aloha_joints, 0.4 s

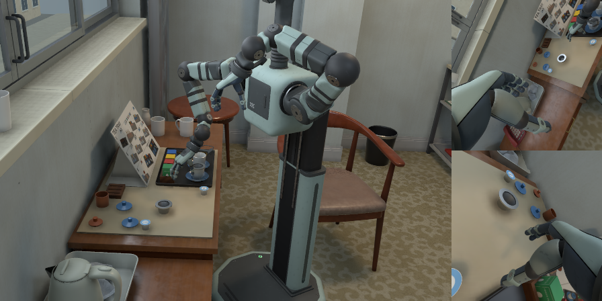R joints 77 66 14 122 -45 41 -101, 285 -309 723, 0 -1 -100, 100 7 0, 80, tips 12 -7 104, 20 86 105, 5 86 105, -8 34 55. L joints 157 53 74 127 67 -42 -51, 334 157 1200, -12 13 -98, -64 75 18, 70, tips 13 2 105, 17 -81 105, 3 -81 105, -11 -81 102. Torso joints 755. Base. Camera 1013 1326 1678, -45 -79 -42, -88 48 4
[2.746, 0.918, 1.285, 2.208, 1.175, -0.731, -0.895, 0.87, 0.013, 0.002, 0.105, 0.017, -0.081, 0.105, 0.003, -0.081, 0.105, -0.011, -0.081, 0.102, 1.352, 1.152, 0.241, 2.126, -0.789, 0.717, -1.758, 1.00, 0.012, -0.007, 0.104, 0.020, 0.086, 0.105, 0.005, 0.086, 0.105, -0.008, 0.034, 0.055, 0.755, 0.000, 0.000, 0.000]

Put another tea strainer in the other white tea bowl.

[2.748, 0.919, 1.287, 2.209, 1.176, -0.733, -0.893, 0.88, 0.012, 0.003, 0.105, 0.017, -0.081, 0.105, 0.004, -0.081, 0.105, -0.010, -0.081, 0.102, 1.255, 0.962, 0.617, 2.066, -0.308, 1.092, -1.157, 1.00, 0.012, -0.007, 0.104, 0.020, 0.086, 0.105, 0.005, 0.086, 0.105, -0.008, 0.034, 0.054, 0.755, 0.000, 0.000, 0.000]
